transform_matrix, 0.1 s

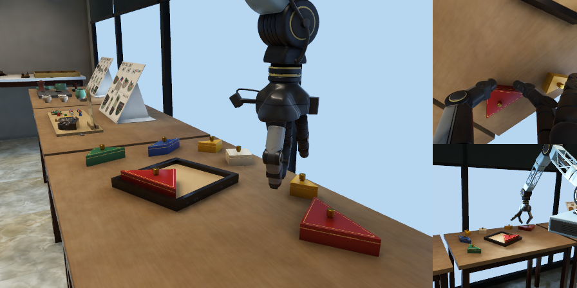R 705 -300 107, -1 0 -100, 94 35 -1, 33, tips 0 -29 176, 30 124 158, 0 27 178, -30 124 158. Camera 121 -668 346, 71 65 -26, 68 -74 0
matrix: -0.354 0.935 -0.011 0.705 0.935 0.354 0.005 -0.300 0.008 -0.009 -1.000 0.107; gripper: 0.033; thumb: 0.000 -0.029 0.176; index: 0.030 0.124 0.158; middle: 0.000 0.027 0.178; ring: -0.030 0.124 0.158

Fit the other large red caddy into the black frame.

matrix: -0.262 0.965 -0.003 0.718 0.965 0.262 0.001 -0.352 0.002 -0.003 -1.000 0.105; index: 0.030 0.125 0.157; ring: -0.030 0.125 0.157
